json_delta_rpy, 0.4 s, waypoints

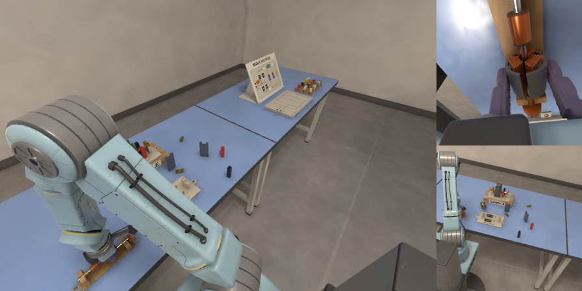R 399 170 799, 0 0 -100, 100 0 0, 39. Base. Camera -4 121 1457, 50 -57 -65, -75 -66 0

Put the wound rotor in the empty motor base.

{"arm": {"position": {"x": 0.0, "y": 0.0, "z": 20.0}, "rotation": {"roll": 0.2, "pitch": 0.1, "yaw": -0.5}, "grip": 0.00}, "base": {"forward": 0.0, "left": 0.5, "turn_left": 0.0}}
